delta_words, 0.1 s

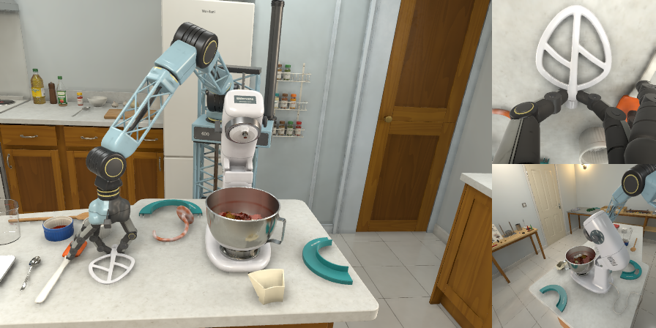R -365 649 934, 0 100 1, -98 0 -22, 12, tips 0 -22 175, 30 113 166, 0 13 177, -30 115 165. Camera 675, 2 35 94, 100 -6 0

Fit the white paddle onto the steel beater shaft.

R up 9 tipaway 0 close 12t500515494i500498502m500477489r500497502
